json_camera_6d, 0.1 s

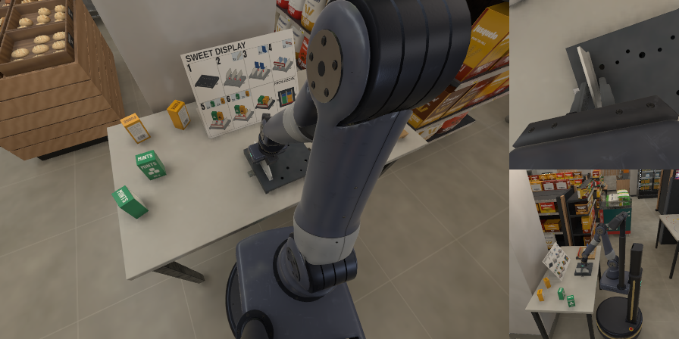R 26 -37 731, -13 26 96, 91 -35 22, 22. Base. Head -9 58. Camera 1505, 0 -52 -85
{"arm": {"position": [0.026, -0.037, 0.731], "rotation": [-0.396, -0.898, 0.191, 0.909, -0.355, 0.218], "gripper": 0.022}, "base": [0.000, 0.000, 0.000], "head": [-0.160, 1.021]}

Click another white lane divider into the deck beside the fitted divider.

{"arm": {"position": [0.026, -0.037, 0.730], "rotation": [-0.397, -0.897, 0.195, 0.909, -0.354, 0.218], "gripper": 0.025}, "base": [0.000, 0.000, 0.000], "head": [-0.162, 1.019]}
